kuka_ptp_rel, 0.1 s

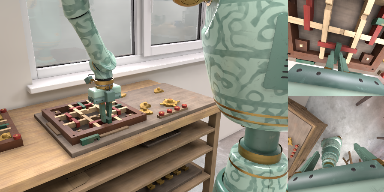R joints 98 47 -93 129 -123 107 -131, 346 -167 304, 0 0 -100, 0 -100 0, 110. L joints 56 101 -115 114 71 -36 -104, 143 510 57, -1 0 -100, 64 -77 0, 13. Torso joints 407. Base. Camera -698 349 438, 94 2 -33, 2 -100 -1

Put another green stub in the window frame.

L: PTP_REL {A1 -0.14, A2 -0.65, A3 -0.34, A4 -0.56, A5 -0.58, A6 0.57, A7 0.44}
L: GRIP(0.0)
